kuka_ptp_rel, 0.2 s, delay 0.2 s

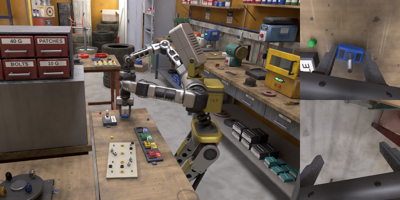R joints -41 136 26 87 -53 70 -114, 478 -355 132, 0 0 -100, 75 66 0, 110. L joints 96 -8 -107 62 -77 77 -21, 468 -89 26, 0 0 -100, -100 -3 0, 49. Torso joints 397. Base. Camera 307 1503 757, 0 -93 -36, -100 -1 4

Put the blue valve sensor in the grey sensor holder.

L: PTP_REL {A1 2.12, A2 4.86, A3 -0.72, A4 8.00, A5 0.11, A6 -1.17, A7 -5.81}
L: GRIP(38.9)
